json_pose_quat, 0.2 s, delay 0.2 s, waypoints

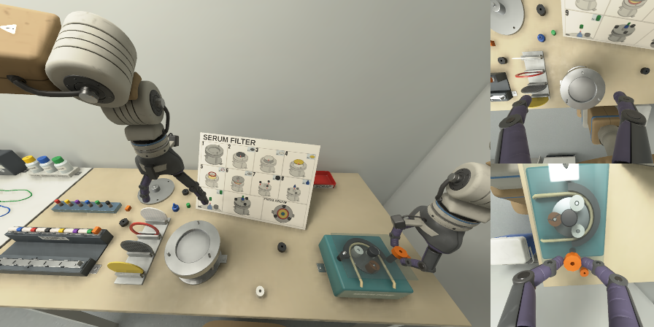R 306 -379 124, 0 0 -100, 100 -9 0, 25, tips 0 -21 146, 0 21 147. L 362 190 230, 0 0 -100, 0 -100 0, 126, tips 0 75 146, 0 -74 147. Base. Camera 109 2 554, 78 4 -63, 4 -100 0
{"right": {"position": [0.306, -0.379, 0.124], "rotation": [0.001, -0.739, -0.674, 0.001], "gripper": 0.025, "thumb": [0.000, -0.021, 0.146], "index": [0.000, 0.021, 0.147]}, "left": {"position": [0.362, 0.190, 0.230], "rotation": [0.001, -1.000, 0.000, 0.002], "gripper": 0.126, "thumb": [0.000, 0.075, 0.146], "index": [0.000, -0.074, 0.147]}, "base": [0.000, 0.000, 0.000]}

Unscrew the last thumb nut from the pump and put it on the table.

{"right": {"position": [0.307, -0.379, 0.124], "rotation": [0.001, -0.737, -0.676, 0.001], "gripper": 0.009, "thumb": [0.000, -0.020, 0.145], "index": [0.000, 0.018, 0.147]}, "left": {"rotation": [0.000, -1.000, 0.000, 0.001]}}
